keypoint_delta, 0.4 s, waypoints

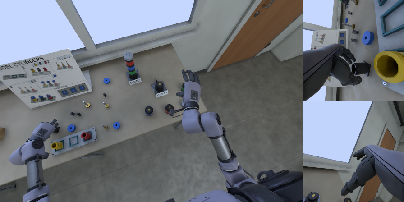R 150 561 313, -12 68 72, 24 -68 69, 96, tips 15 -12 123, 26 105 124, 5 106 125, -16 106 122, -40 102 103. L -614 787 126, -52 80 28, -47 0 -88, 50, tips 15 -14 125, 23 -79 126, 5 -79 125, -11 -40 66, -27 -38 60. Base. Camera 1685, 0 93 36, 100 0 0

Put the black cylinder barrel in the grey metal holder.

R500500500 L500508500506500511494500489t500494500i499508500m500508500r500500500l500500500 B500500500
